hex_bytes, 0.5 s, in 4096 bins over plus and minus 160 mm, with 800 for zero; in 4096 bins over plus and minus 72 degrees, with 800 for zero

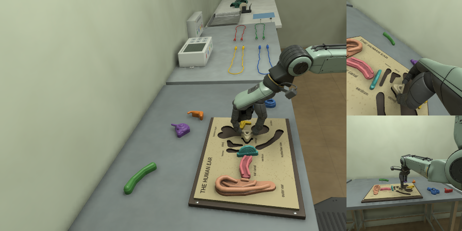R 173 525 747, -4 100 -2, -96 -3 28, 18, tips 20 30 149, 20 81 150, 8 54 76, -13 51 68. Camera 583, -7 50 86, 99 14 0

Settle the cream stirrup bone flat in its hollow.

7FD7FE87280180080CFA0800800800800800800800800800800800800
